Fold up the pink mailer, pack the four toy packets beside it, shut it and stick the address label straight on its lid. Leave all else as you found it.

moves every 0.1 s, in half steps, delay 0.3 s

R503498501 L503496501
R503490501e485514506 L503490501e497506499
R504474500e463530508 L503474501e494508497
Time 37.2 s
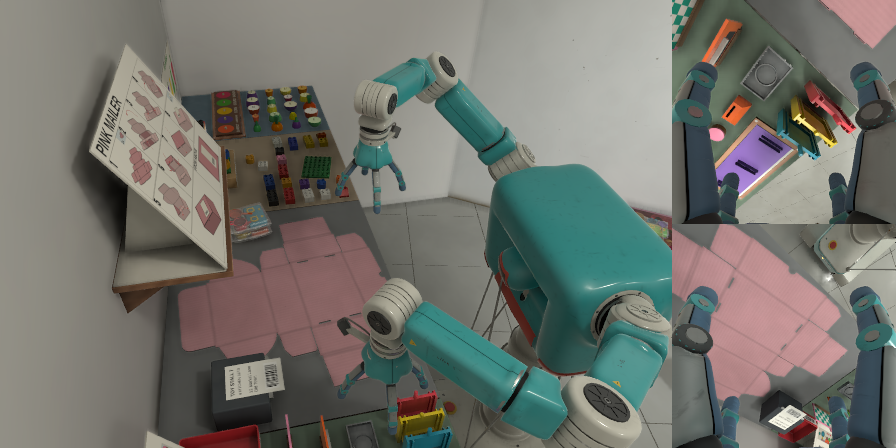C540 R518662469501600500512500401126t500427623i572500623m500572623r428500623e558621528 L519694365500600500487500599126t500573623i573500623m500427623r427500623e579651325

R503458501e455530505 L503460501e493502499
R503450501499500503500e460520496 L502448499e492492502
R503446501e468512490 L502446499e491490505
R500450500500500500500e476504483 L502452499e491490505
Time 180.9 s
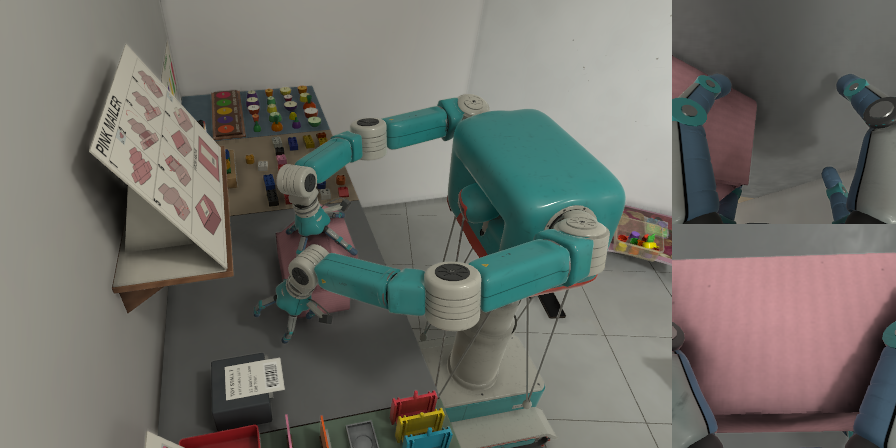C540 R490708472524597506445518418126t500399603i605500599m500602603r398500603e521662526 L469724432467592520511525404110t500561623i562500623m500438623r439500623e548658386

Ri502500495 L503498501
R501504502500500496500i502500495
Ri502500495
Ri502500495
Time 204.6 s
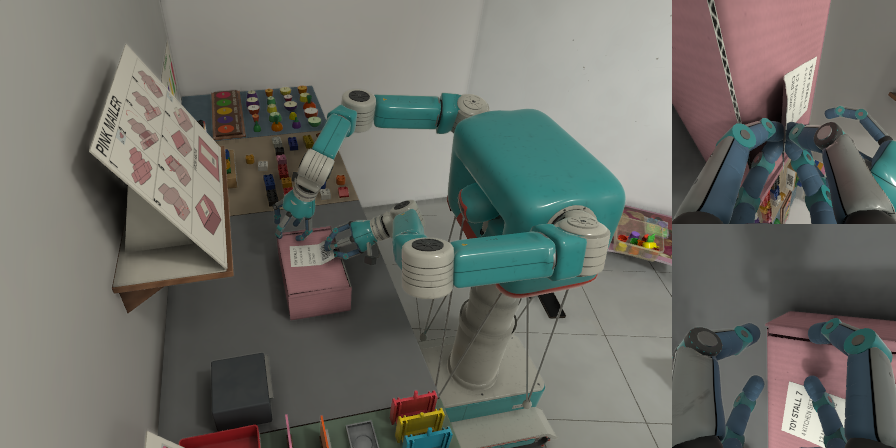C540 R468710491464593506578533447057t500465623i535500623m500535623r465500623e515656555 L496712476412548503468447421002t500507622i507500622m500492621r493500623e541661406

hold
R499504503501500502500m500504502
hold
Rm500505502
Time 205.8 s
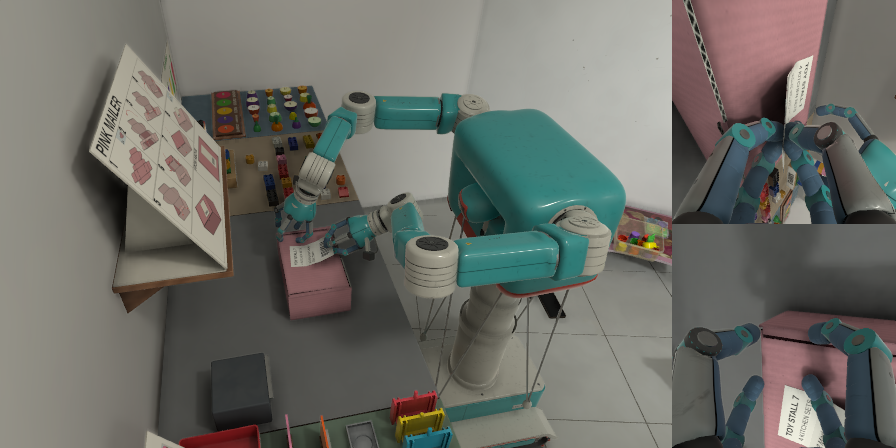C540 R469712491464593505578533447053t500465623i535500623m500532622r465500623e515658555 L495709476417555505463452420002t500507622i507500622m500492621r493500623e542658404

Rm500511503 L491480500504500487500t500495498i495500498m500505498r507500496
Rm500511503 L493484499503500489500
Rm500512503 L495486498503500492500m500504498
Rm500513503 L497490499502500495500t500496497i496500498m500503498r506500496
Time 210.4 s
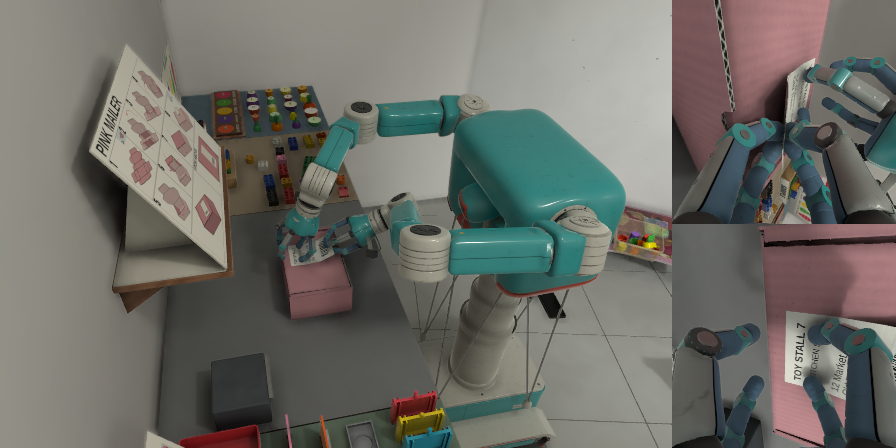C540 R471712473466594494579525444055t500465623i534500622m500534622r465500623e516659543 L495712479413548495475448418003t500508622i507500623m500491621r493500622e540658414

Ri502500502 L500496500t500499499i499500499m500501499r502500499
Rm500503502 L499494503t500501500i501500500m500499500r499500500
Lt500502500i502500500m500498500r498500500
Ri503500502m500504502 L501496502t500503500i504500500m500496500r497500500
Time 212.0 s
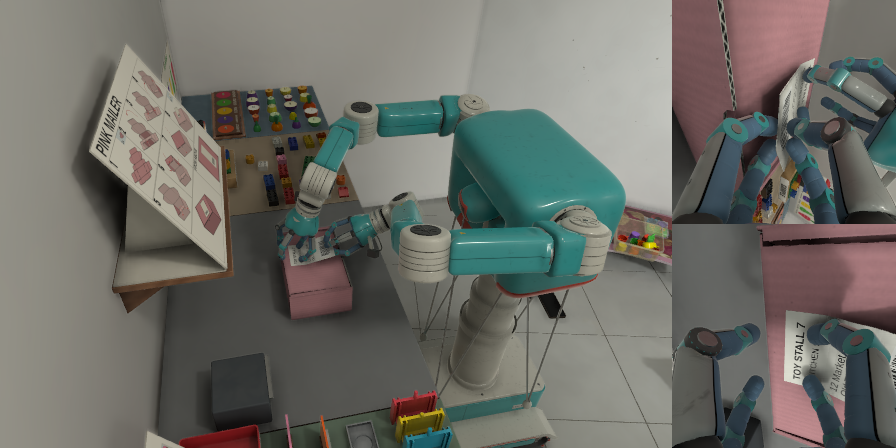C540 R471712473467594494579524444055t500465623i534500623m500533623r465500623e516659543 L496711479413548496475448418014t500513623i514500623m500485623r488500623e540658413

Ri506500502 L525492509500502500500m500506496
Ri506500502 L519492506m500505496
hold
hold
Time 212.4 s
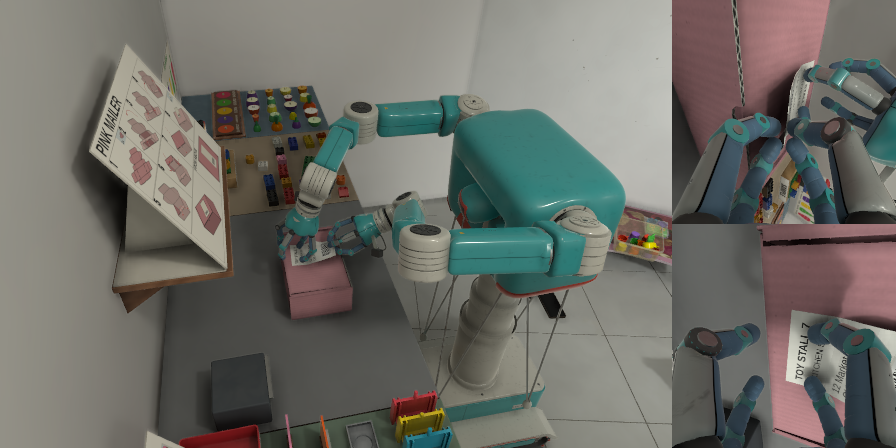C540 R471712473467594494579524444057t500465623i535500623m500536623r465500623e516659543 L499711479413548495476448418010t500513623i513500623m500489622r488500623e540658414

Lm500502498
Rm500504502 Lt500504500i504500500m500498499r495500500
Lt500506500i507500500m500493500r492500500
Lt500506500m500490500
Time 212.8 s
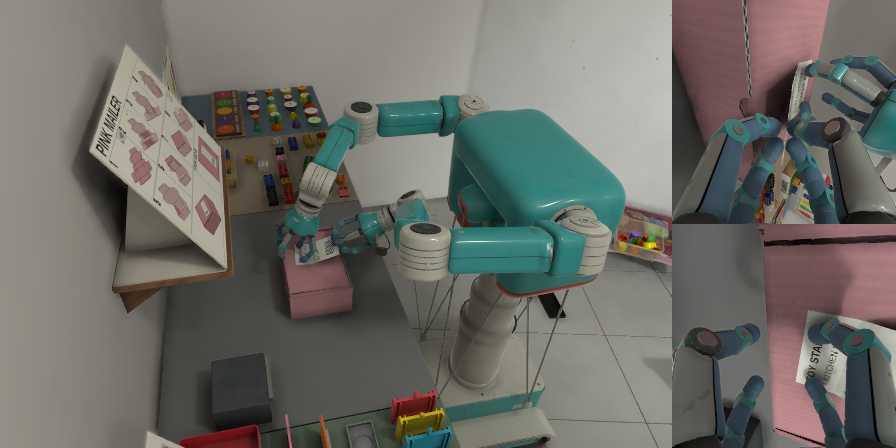C540 R471712473467594493579524444058t500465623i535500623m500536623r465500623e516659543 L501710479413548495476448418008t500513623i512500623m500491621r488500623e540658414

Rm500503502 L502496504m500489502
hold
Lm500496502
Ri507500501 L499498498
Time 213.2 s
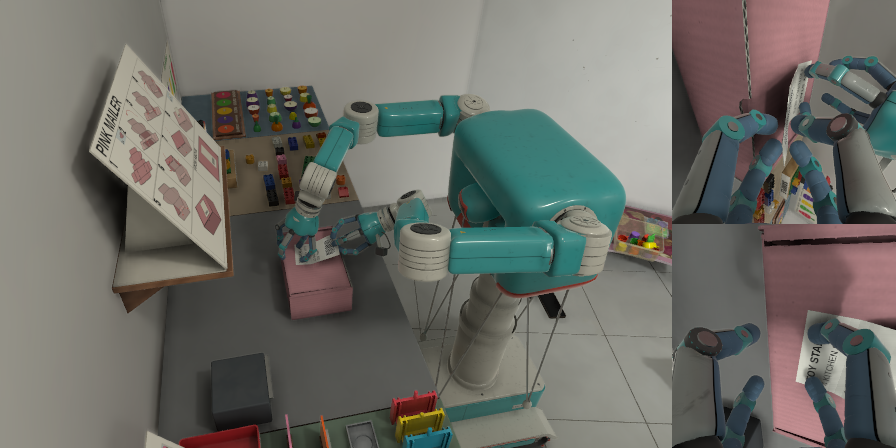C540 R471712473467594493579524444058t500465623i535500623m500536623r465500623e516659544 L501710479413548495476448418017t500518623i517500623m500488620r483500622e540658414

Rm500503501 L497498495499506503500m500501501
Rm500502501 L494500489498512505500m500501501
L493502486497514506500
L492502488497514506500
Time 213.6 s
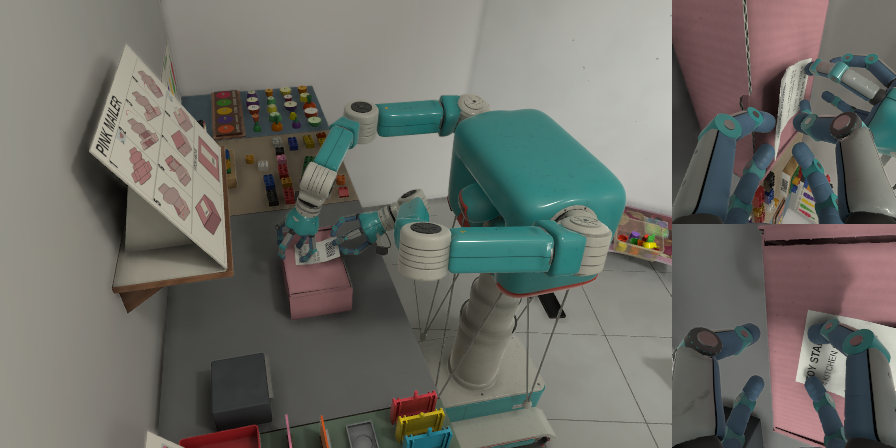C540 R471712473467594493579524444058t500465623i535500623m500536623r465500623e516659544 L501710479413548495475448418027t500519623i519500623m500479622r481500623e540658414

L495502494
Ri507500501
Rm500501501
Li502500501
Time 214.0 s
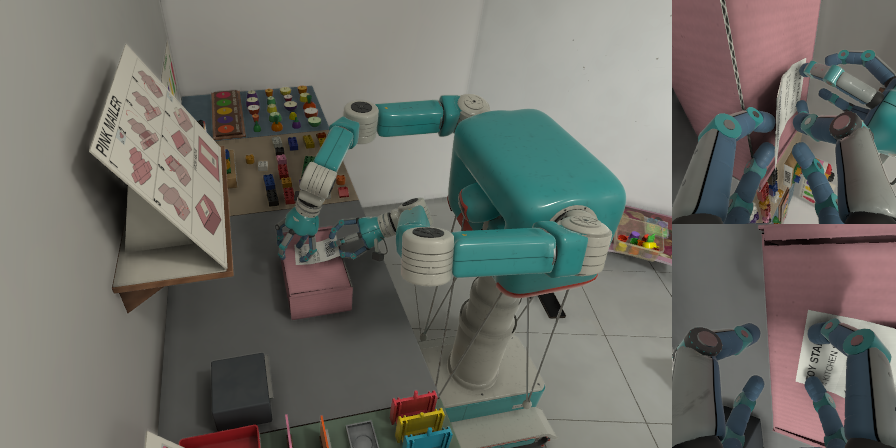C540 R471712473467594493579524444058t500465623i535500623m500536623r465500623e516659544 L500710477410544503470445422026t500519623i519500623m500480623r481500623e541657409

Lt500497501i498500501m500505500r503500501
Lt500496501i497500501r504500501
Lt500496500i496500500m500506499r505500500
L500500500t500494500i495500500m500506500r506500500
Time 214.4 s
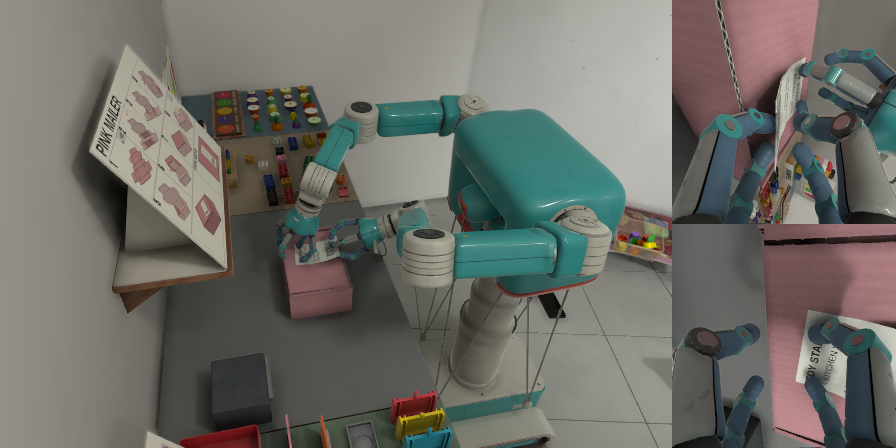C540 R471712473467594493579524444058t500465623i535500623m500536623r465500623e516659544 L500710477410544504470445422026t500519623i518500622m500480623r481500623e541657409

Rm500501502 Lt500494500i495500500m500505500r506500500
Lt500495500i495500500m500505500r506500500
Lt500496498i494500497m500506497r506500497
R497514504m500500501 Lt500490494i485500491m500515491r516500491
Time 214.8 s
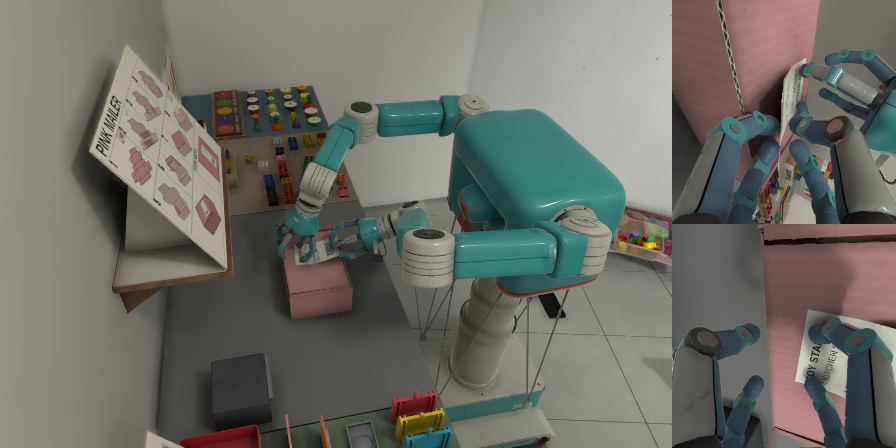C540 R471712473467594493579524444057t500465623i535500623m500536623r465500623e516659544 L499711477410544504470445422015t500515623i514500623m500486623r485500623e541657409

Lt500498499i497500499m500503499r503500499
Lt500495498i494500498m500507497r506500497
L500500500t500492496i489500494m500512493r512500493
Lt500490495i487500493m500514492r514500492
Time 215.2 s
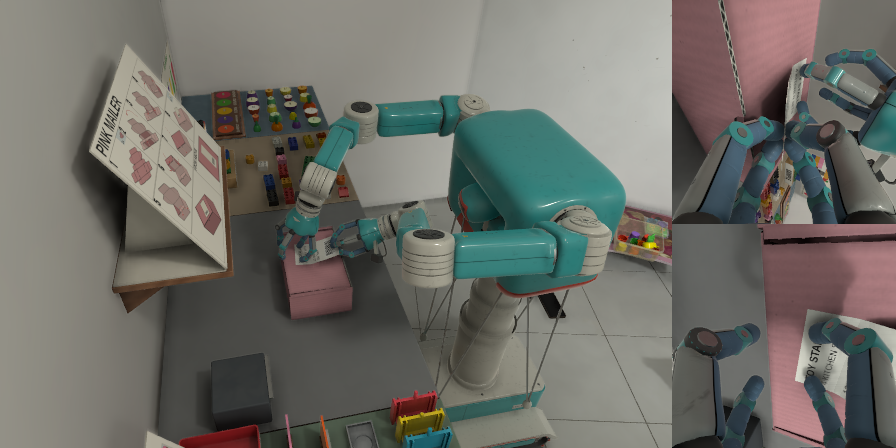C540 R471712473467594493579523444057t500465623i536500623m500535623r465500623e516659544 L499711477410544504470445422004t500509622i508500621m500492622r492500622e541657409

Lt500492496i489500494m500512493r512500494
Ri506500502 L498500501t500494497i491500495m500511494r510500495
Lt500495497i492500496m500510495r508500496
L497500499t500496497i494500496m500508495r507500496
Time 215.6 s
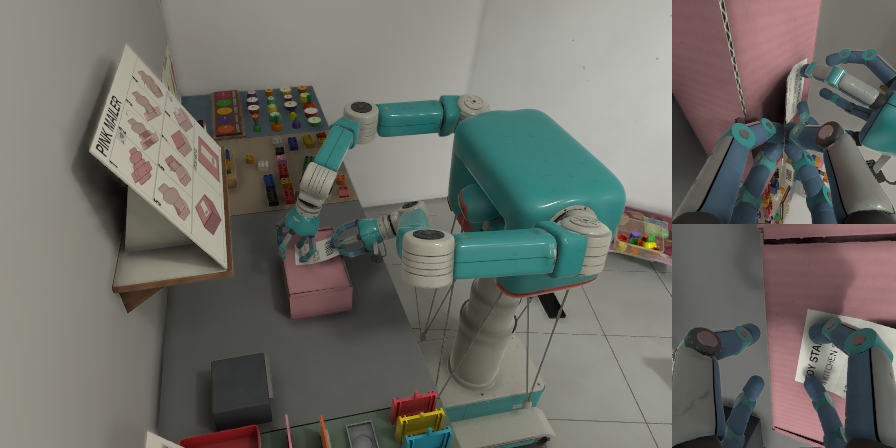C540 R471712473467594493579524444057t500465623i536500623m500535623r465500623e516659544 L499711477410544504470445422001t500508622i506500621m500493622r493500622e541657409

R497510504i505500502 Lt500496498i495500497m500507496r506500497
R497496504 Lt500497498i496500497m500506496r505500497
R497478508 L500500500
R496472527506502503500m500500499
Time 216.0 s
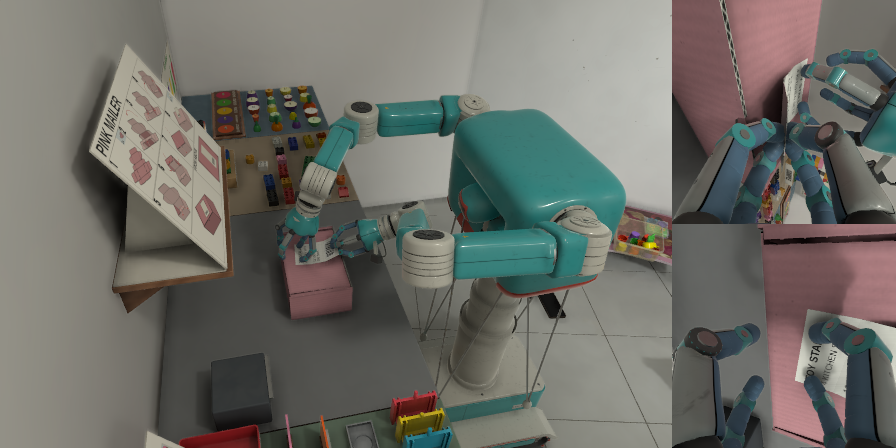C540 R471712473467594493579524444057t500465623i536500623m500535623r465500623e516659543 L499711477410544504470445422002t500508622i507500622m500493622r493500622e541657409

R497478547511502503500i498500499 Lt500495498i494500497m500508496r506500496
R497488560513504502500i496500498 Lt500494497i492500496m500510494r508500495
R495496564513504504500 Lr509500495
R495504552511502503500i498500499 Lr508500496
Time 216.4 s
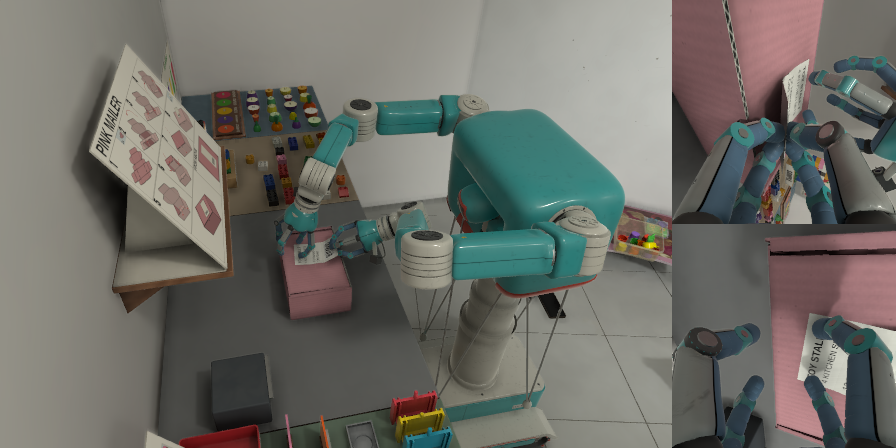C540 R470709476466594496579526444057t500465623i540500625m500535624r465500623e516657545 L499712477410544504470445422002t500508622i507500621m500492622r493500622e541657409

R498512535508502503500i499500500
R500520518e499502507 Lt500495497
R501524506
R503516501 Li493500497m500509495r507500497
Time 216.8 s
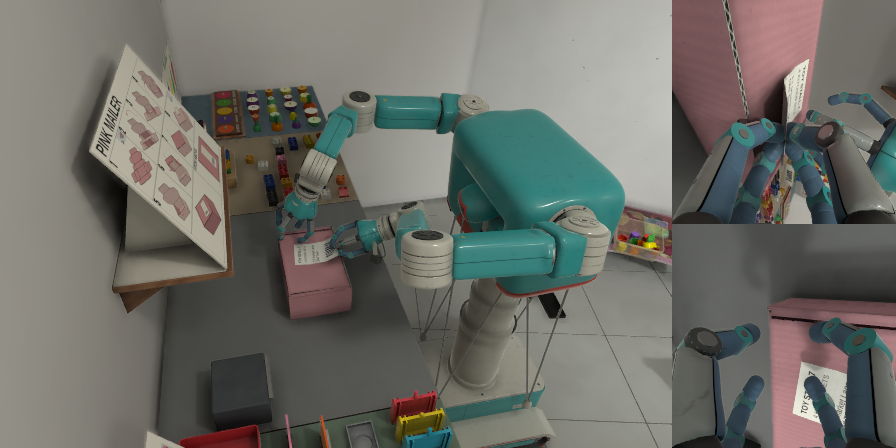C540 R469708488464593505577532445057t500465623i536500623m500535623r465500623e515656553 L499711477410544504470445422002t500508622i507500621m500493622r493500622e541657409

hold
R499506503502500499500 L500498500
Rm500503502 Lt500496498
Rm500504503
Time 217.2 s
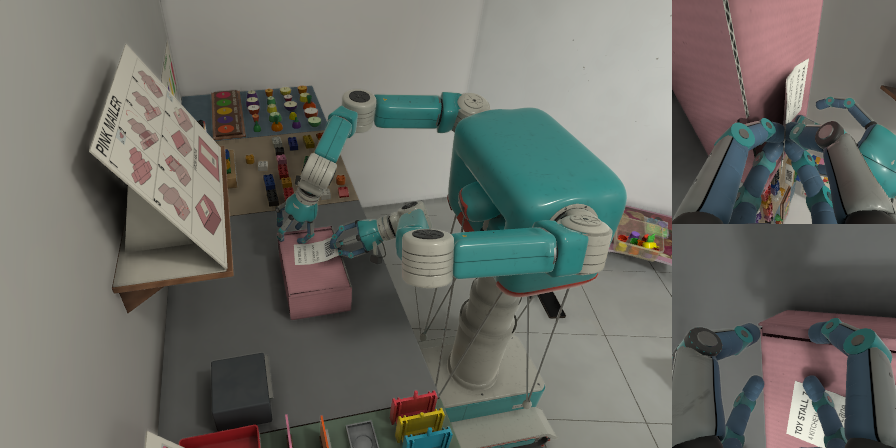C540 R469712490464593506576534445055t500465623i535500623m500533622r465500623e515657554 L499711477410544504470445422002t500508622i507500621m500493622r493500622e541657409

Li494500496r506500496
Rm500505503 Li495500497m500508495r505500497
Rm500506502 Lt500497498m500508496
L498498501
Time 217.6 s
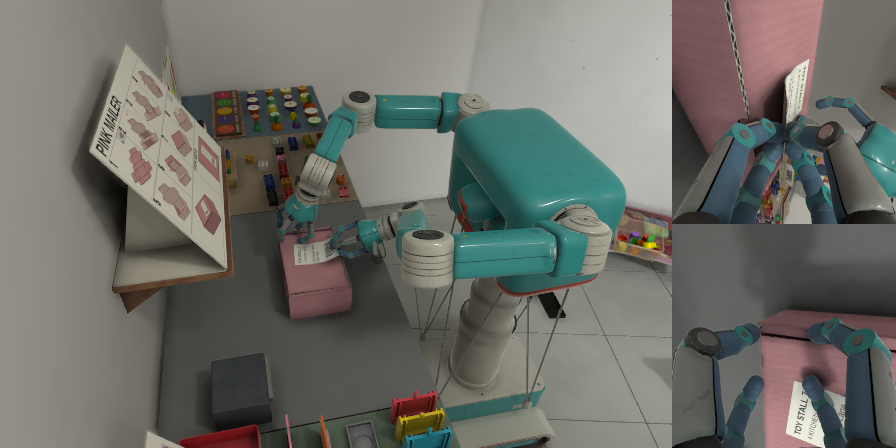C540 R469712490464593506577533445054t500465623i535500623m500533622r465500623e515657554 L499711477410544504470445422002t500508622i507500622m500492622r493500622e541657409

Rm500507502
Lt500496498i494500497m500509495r506500497
Rm500508502 Li493500496m500510494r507501496
Lt500495498
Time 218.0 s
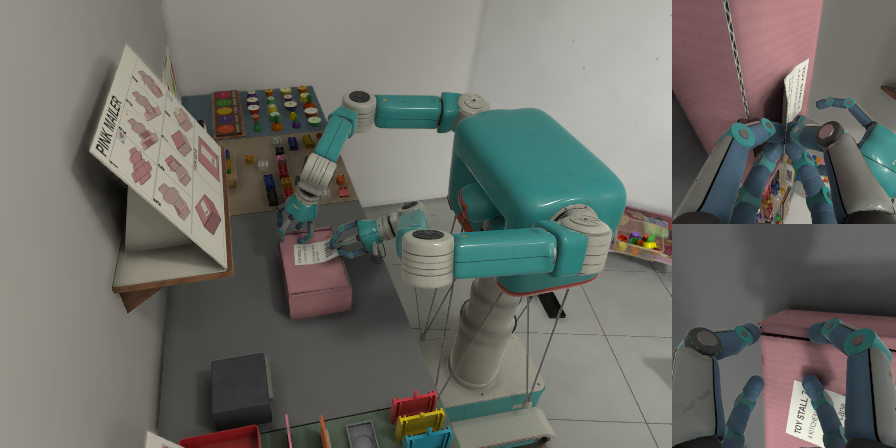C540 R469712490464593506577533445054t500465623i535500623m500533623r465500623e515657554 L499711477410544504470445422002t500508622i507500621m500493622r493500622e541657409

L497492499502500499500r507501496
Rm500509503 L495480498502500495500
L492472497502500490500
L490468498503500489500t500496498i494500497m500509495r506501497
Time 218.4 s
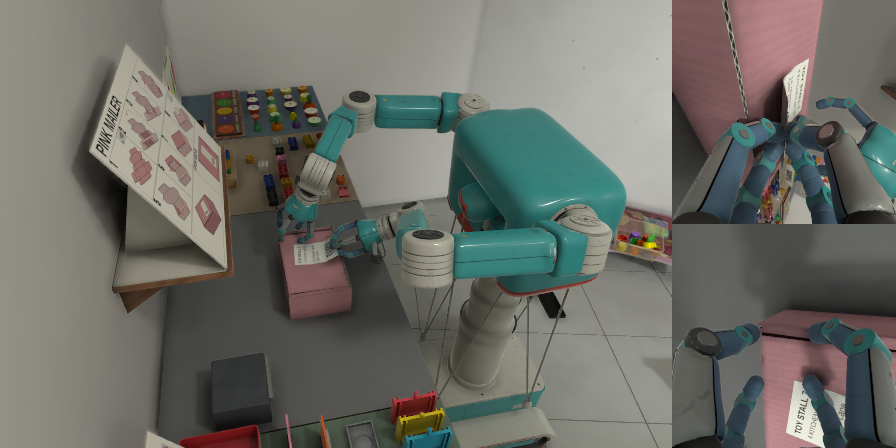C540 R469712490464593506577533445055t500465623i535500623m500533623r465500623e515657554 L499711477410544504470445422002t500508622i507500621m500493622r493500622e541657409

Rm500510502 L490466498503500489500t500497498i495500497r505501497
L487464496504500487500m500508495r505501498
L485464497504500487500m500508496r504501498
Rm500511502 L485462497504500487500m500508495r505501497
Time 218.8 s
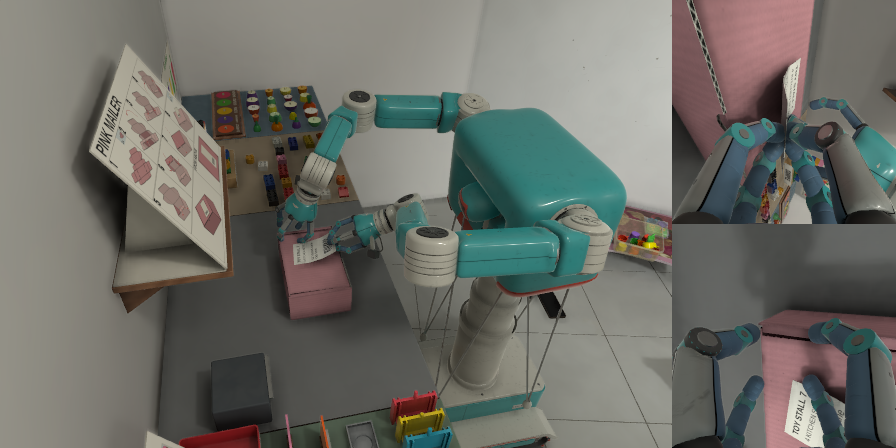C540 R469712490464593506577533445055t500465623i535500623m500533623r465500623e515657554 L497707477413549505466448421002t500508622i507500621m500493622r493500622e542653406

L490470498503502489500t500496498i494500497m500509495r506501497
L495484498r506501497
Rm500511502 L498496501499500498500i493500497r506501497
L500498500m500510494r506501497
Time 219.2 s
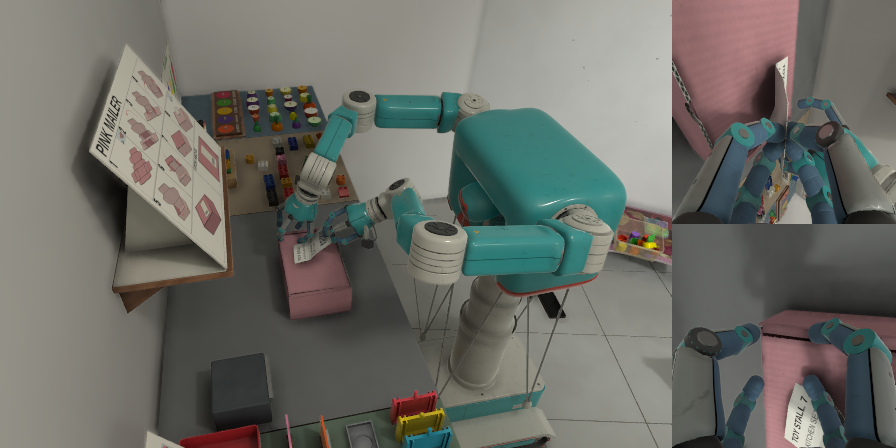C540 R469712490464593506577533445055t500465623i535500623m500534623r465500623e515657554 L495699476419558506461454420002t500508622i507500621m500493622r493500622e543647403

Rm500512502 Lr506501497
R500504504 L498498501500496500500r506501497
R498492510 L492498502500492500500i494500496r506501497
R491478518496498500500 L488498504500488500500r505501497
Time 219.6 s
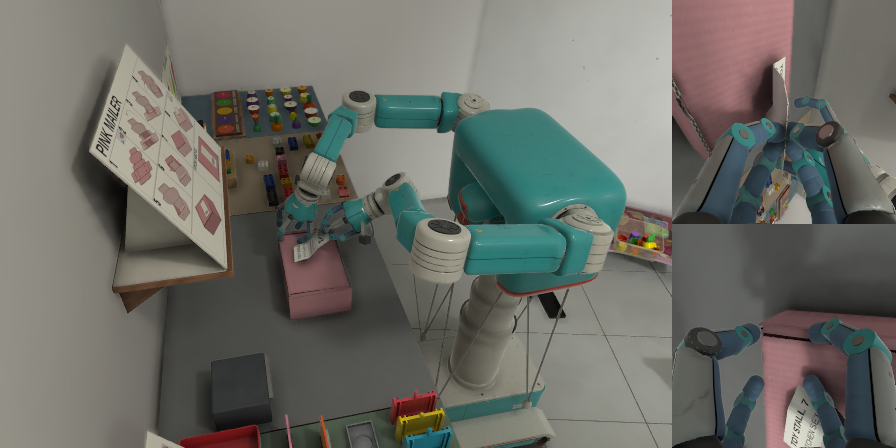C540 R469712491464593506577533445055t500465623i535500623m500534623r465500623e515657554 L494698476420560507460455420002t500508622i507500621m500493622r493500622e544646402

R481464528485494497500 L488496504500486500500i494500497m500509495r505501498
R480466526483494498500m500497499 L493496504501490502500r505501497
R490482512m500492499 L496498502m501510494r506502497
R500492500497498499500m500491499 L499500498500498500500r506502497
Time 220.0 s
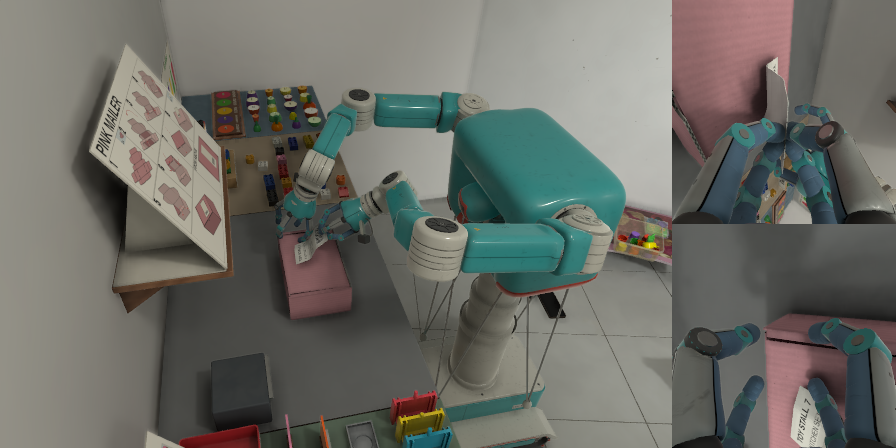C540 R468710492464593505577532445064t500465623i535500623m500543625r465500623e515656557 L492698476420560502464456418002t500508622i507500621m500493622r493500622e543647405

Rm500494499 L502498499r505502497
Lr505502497
Lr505502498
Lr505502498
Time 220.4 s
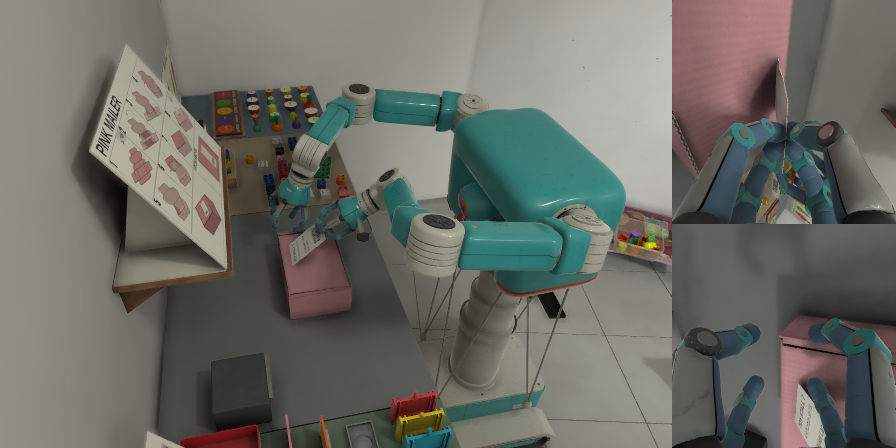C540 R465706495466594496579527445060t500465623i535500623m500538624r465500623e515655563 L491698476420560499469456416002t500508622i507500622m500493622r493500622e543647407

L503502501499500503500r505502497
L508518503496500509500r505502497e497508511
L513532504494500514500m501509495r505502498e494514519
L514536506495500516500r505502498e492522520
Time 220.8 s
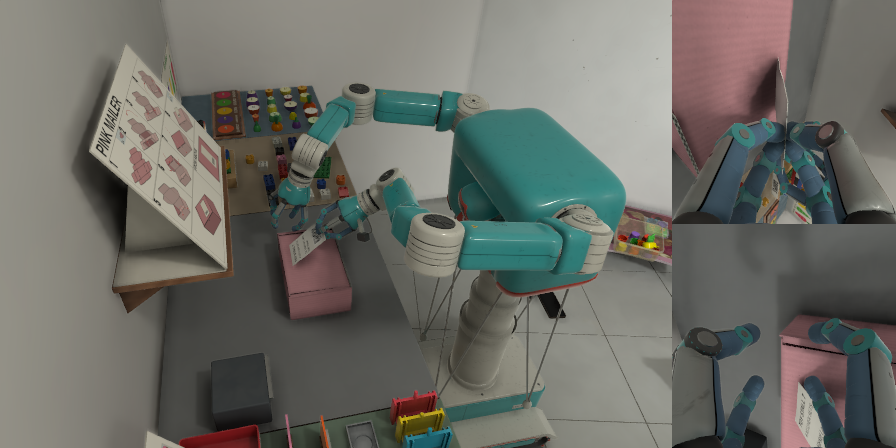C540 R465706496466594496579526445057t500465623i535500623m500535623r465500623e515655563 L491698476420560499469456416002t500508622i507500622m500493622r493500622e543647407

Re500500500 L513532504496500513500r505502498e494526519
L513532504496500509500r505502498
L511528503497500506500t500497499r505502498
L511526503497500506500i495500497r505502498
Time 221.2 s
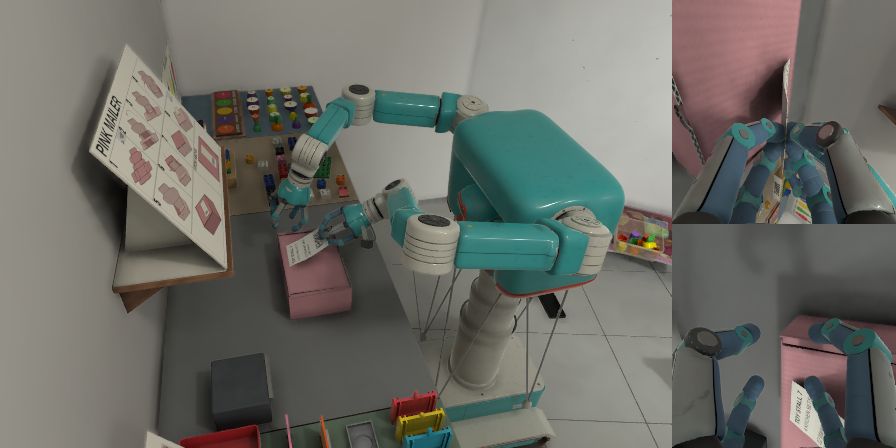C540 R465706496466594496579526445057t500465623i535500623m500535623r465500623e515655563 L492704477415552497473450418002t500508622i507500622m500493622r493500622e542650411

L510520502498500505500m500508495r504502497
L505510502i496500498m500507496r504502498
Lt500498498m500506496r503502498
Lt500498499i497500499m500506497r503502499
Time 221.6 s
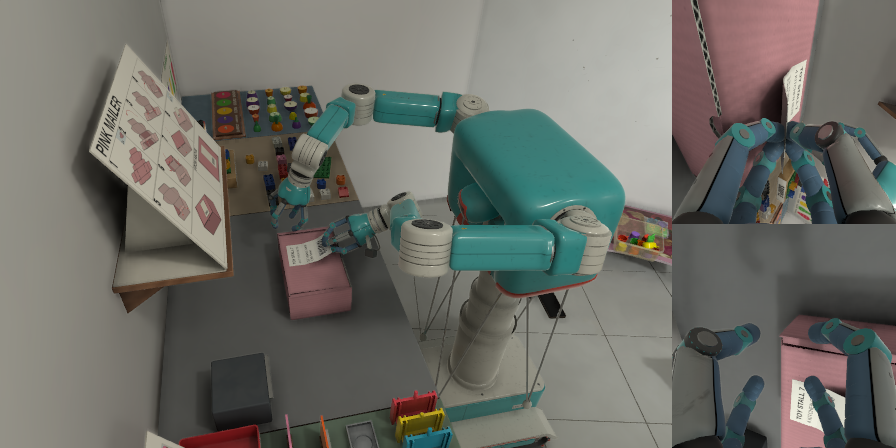C540 R465706496466594496579526445057t500465623i535500623m500535623r465500623e515656563 L495711477412547495476446419002t500508623i507500622m500493622r493500623e540655414

Lr503502499
R504498491 L503496501t500497498i495500497m500508495r505502497
R514500452 Lr505502497
R526502415497500499500e502498429 L504498500498498501500m500507496r504502498
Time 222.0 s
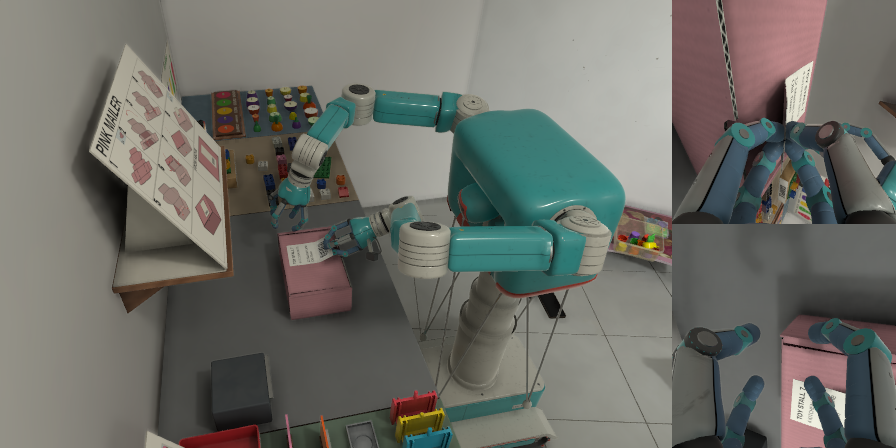C540 R465706496466594496579526445057t500465623i535500623m500535623r465500623e515656563 L495712478411546495477446419003t500509622i507500622m500493622r493500622e540657414

R531504398496500500500 L506498499m500508496r504502498
R526506407496500500500 L506496499500496500500t500495498i493500496m500510494r507502496
R516516444 L504496500i492500496m500511494r508502496
R507524483 L503498501r508502496
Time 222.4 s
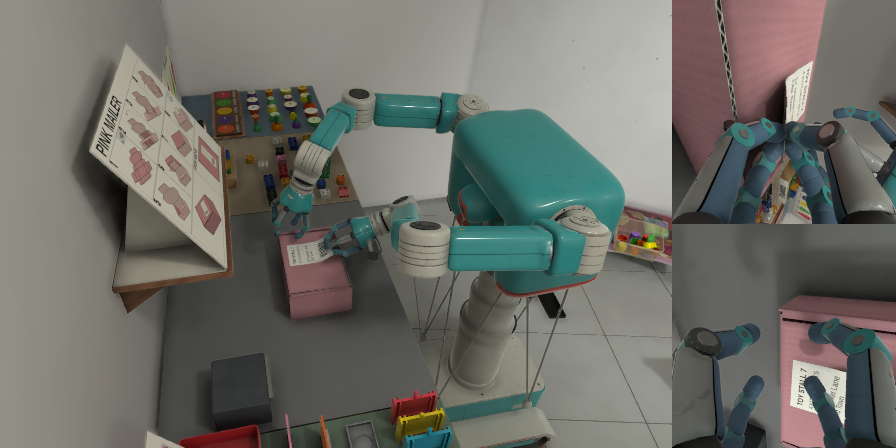C540 R468706486466594495579526445057t500465623i535500623m500535623r465500623e515656554 L495712478411545495477446419003t500509622i507500621m500493622r493500622e540657415

R501528502 Lr507502497
R501526502 Li493500496m500510494r506502497
R503516501 Lt500496498i494500497m500509495r505503497
Lt500497498i495500497m500508495r504503497
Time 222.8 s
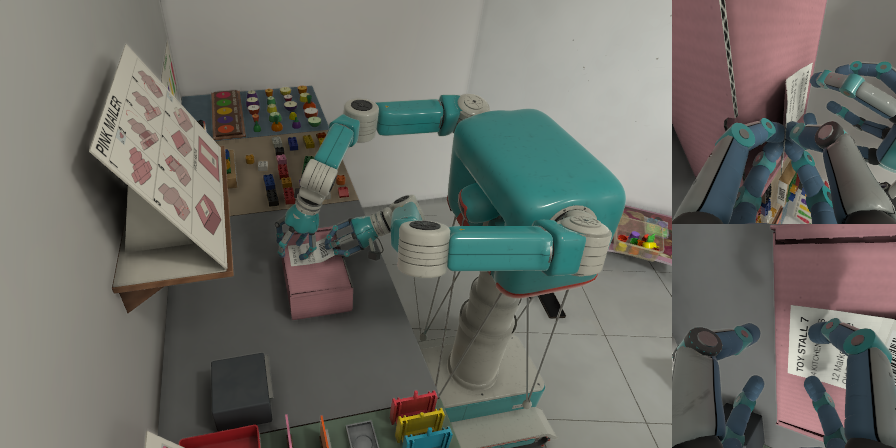C540 R471710473466594494579525444057t500465623i535500623m500535623r465500623e516658543 L496712477411546493478446419002t500508622i507500621m500493622r493500622e540657415

Li496500498m500507496r503503498
Ri502500501m500502501 Lt500497499r503502499
Lt500509500i499500500m500501500r493500500
Ri503500502m500503502 Lt500510498i499500500m500501500
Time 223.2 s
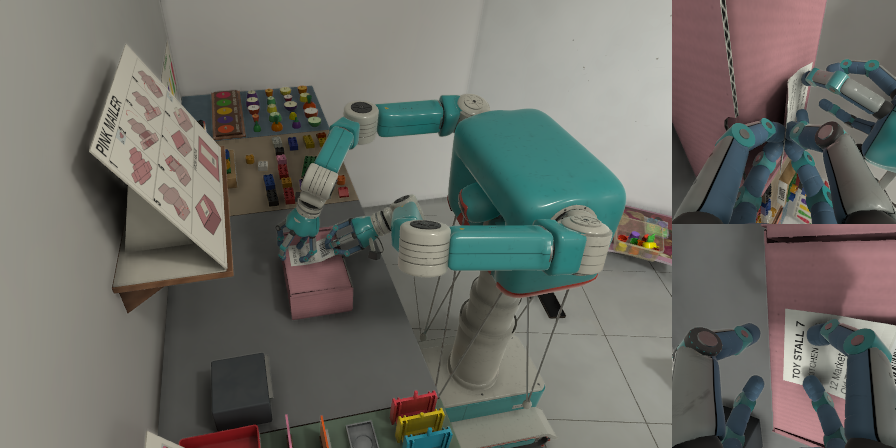C540 R471712473466594493579524444055t500465623i533500622m500533622r465500623e516659543 L496712478411545493478446419002t500508623i507500622m500493622r493500622e540657415

Lt500510498r493500500
Lt500512499i499500500m500500499r493500500
Ri504500502m500504502 Lt500518501i499500499r493500499
Lt500519502r493500499
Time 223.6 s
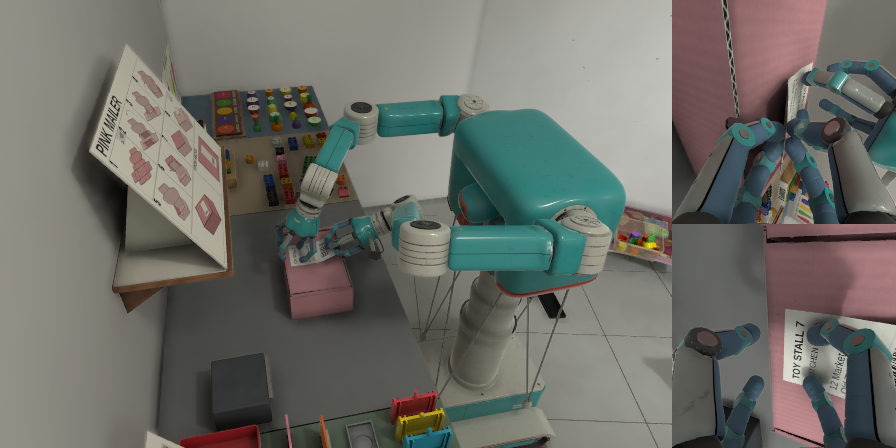C540 R471712473467594493579524444055t500465623i533500622m500533622r465500623e516659543 L496712478411546493478446419009t500515622i508500622m500492622r489500622e540657415

Rm500505502 Lm500501500r491500501
Ri505500501m500505501 Lr489500502
Rm500506501 Lr488500502
Ri506500501 Lr488500501
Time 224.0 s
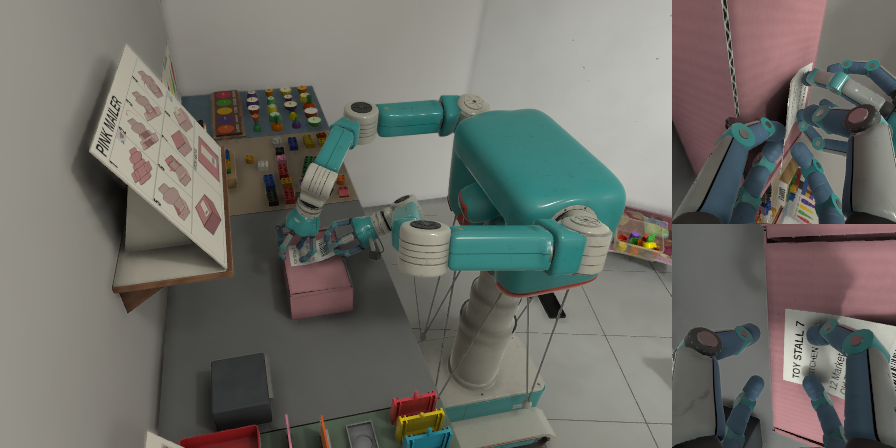C540 R471712473467594493579524444055t500465623i533500623m500533623r465500623e516659543 L496712478411545493478446419028t500533622i508500622m500492622r481500621e540657415

hold
Ri506500502m500507502
hold
Ri507500502
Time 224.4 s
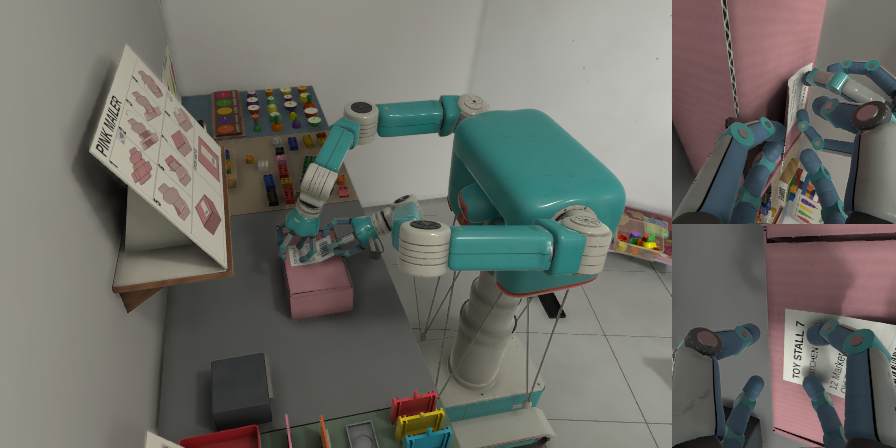C540 R471712473467594493579524444055t500465623i533500623m500533623r465500623e516659543 L496712478411545493478446419034t500539623i508500622m500492622r469500623e540657415

Rm500508502 L503498501
L505498502
Ri508500502 L506498503
Rm500509502 L507498505
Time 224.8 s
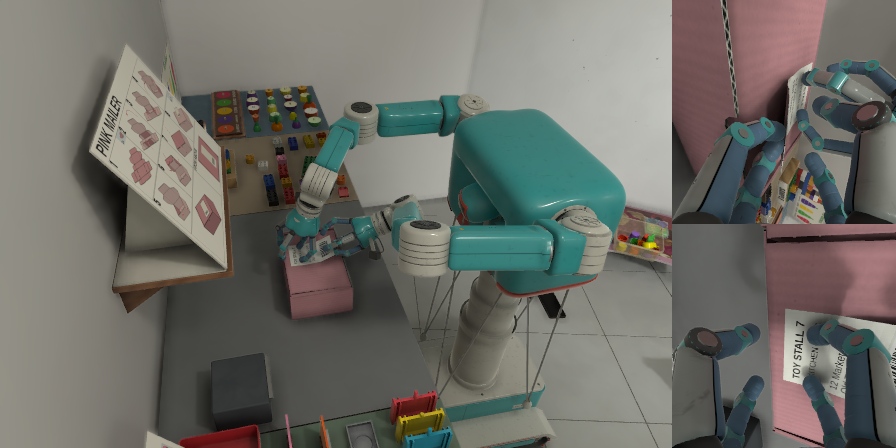C540 R471712473467594493579524444055t500465623i533500623m500533623r465500623e516659543 L496712478411545493478446419034t500539623i508500622m500492622r464500623e540657415

hold
Ri509500503
Rm500510502
hold
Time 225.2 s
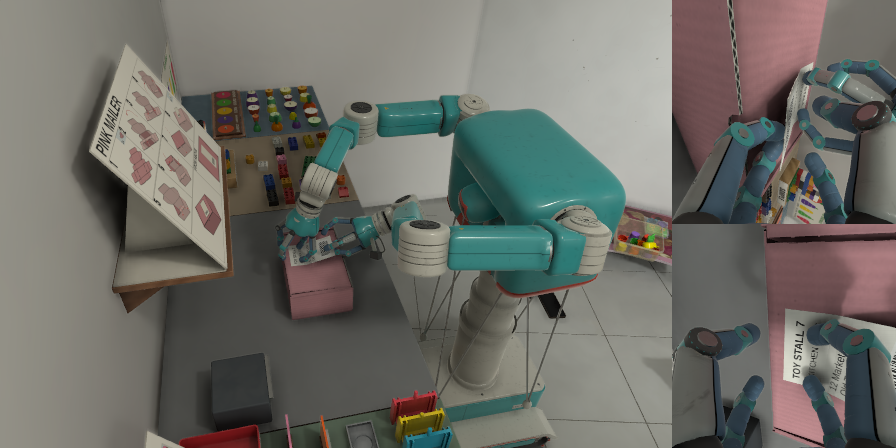C540 R471712473467594493579524444055t500465623i534500623m500533623r465500623e516659543 L497712478411545493479446419034t500539623i508500622m500492623r464500623e540657416

Ri510500502
L505498502
Ri511500502m500510502 L508498503
L511498503
Rm500511502 L513498504
Ri512500502 L507498501
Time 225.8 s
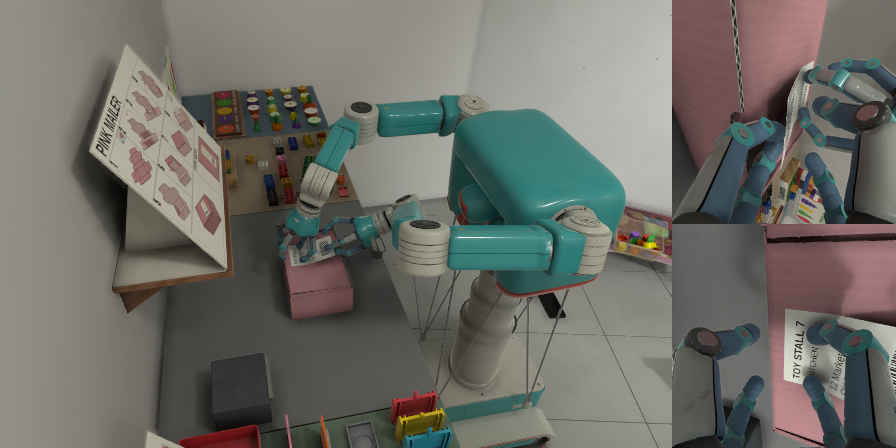C540 R471712473467594494579524444055t500465623i533500623m500534623r465500623e516659543 L497712478411545493479446419034t500539623i508500622m500491623r464500623e540657416

hold
L500498500
Ri512500501m500512501
Ri513500501
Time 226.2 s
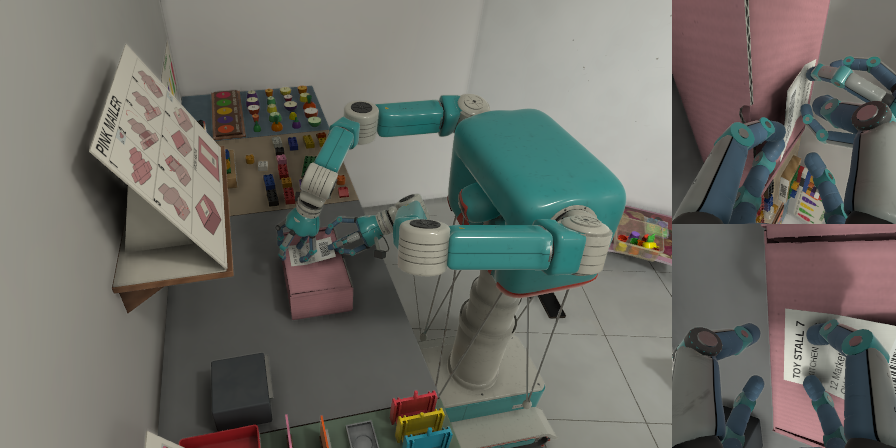C540 R471712473467594493579524444056t500465623i534500623m500534623r465500623e516659543 L500712479411545493478446419034t500539623i508500622m500492622r464500623e540657416

L507498501
L518496504
Ri513500502 L528490510501500497500
L538480516503500494500
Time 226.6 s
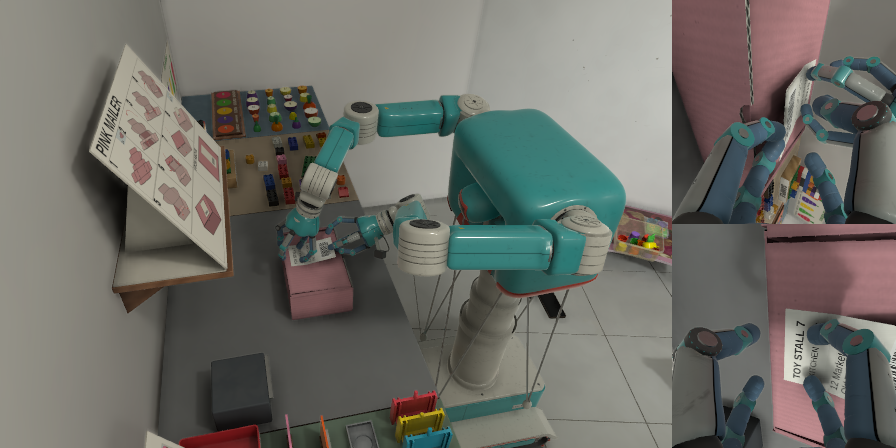C540 R471712473467594493579524444056t500465623i534500623m500534623r465500623e516659543 L500712479411545493478446419034t500539623i508500622m500492622r464500623e540657416

L543470514506502490500
L545466504507506487500
Ri513500502m500511502 L534472471510512488500
L519482429512522489500
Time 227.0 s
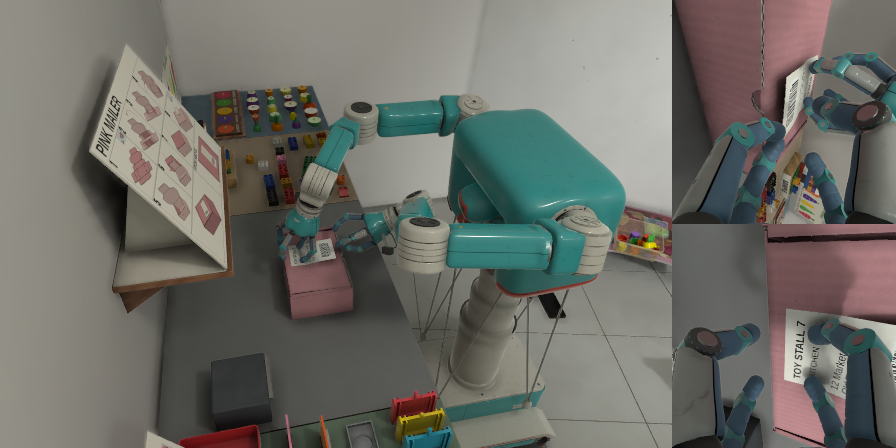C540 R471712473466594493579524444057t500465623i534500623m500535623r465500623e516659543 L506710481412548494477447418034t500539623i508500622m500492622r464500623e540657418

L511488404513528491500e549476346
L511490400513528491500e572474339
Ri513500502 L512488401513528491500
L512488401513528491500
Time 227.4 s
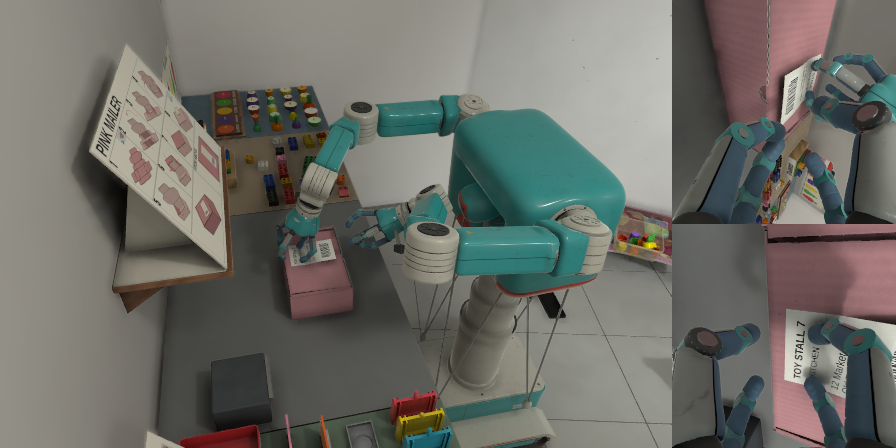C540 R471712473466594493579524444057t500465623i535500623m500535623r465500623e516659543 L513705474417555506465456418034t500539623i508500622m500492622r464500623e543652403

L509490430511520494500
L503494471505508497500
Ri513500502m500511502
hold
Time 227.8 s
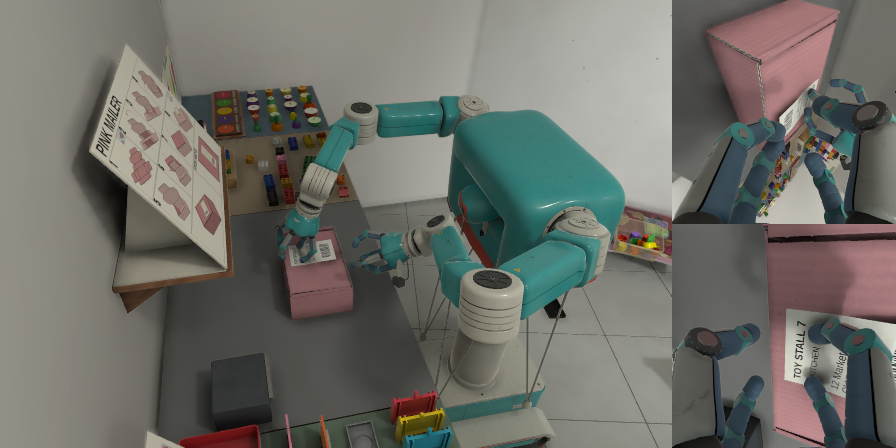C540 R471712473467594493579524444057t500465623i535500623m500535623r465500623e516660543 L515703453425559529445467424034t500539623i508500622m500492622r464500623e562647369

Rm500510502
R507496505503500492500
R517472507504502482500
R537468510507502474500m500506501
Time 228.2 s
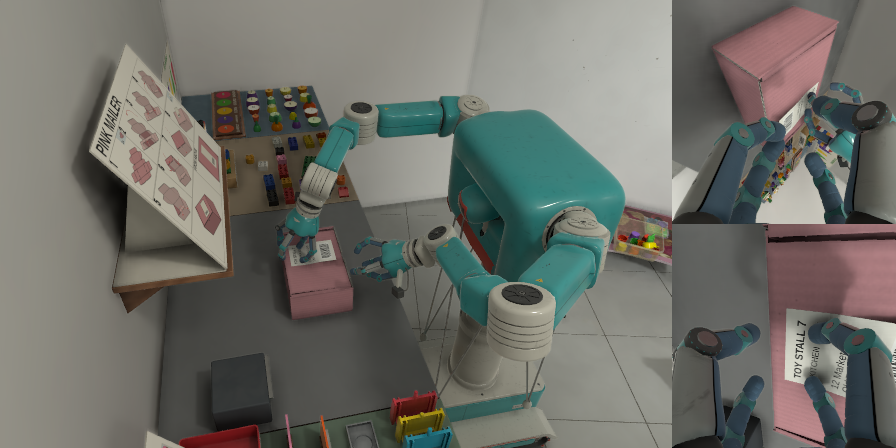C540 R471712472466594493579524444057t500465623i535500623m500536623r465500623e516660543 L516702449426559533441469425034t500539623i508500622m500492622r464500623e568647364

R561484513508500469500i494500499m500494499e502488499
R564506514507500469500i489500499m500491499
R550520514505500475500i489500499
R531532508503500485500i494500499m500495499
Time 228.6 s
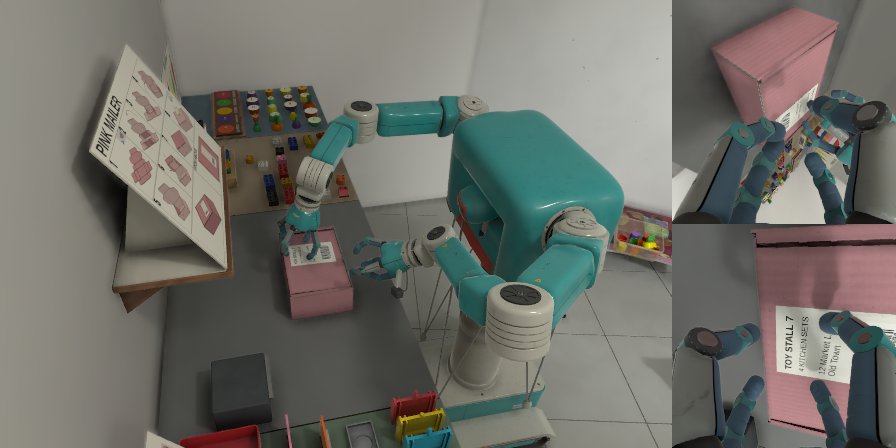C540 R475708474478598496581516444066t500465623i547500625m500545625r465500623e516658542 L515702449427559533442469425034t500539623i508500622m500492622r464500623e568647364

R513534504501500493500i497500499
R507526501
R503512501
hold
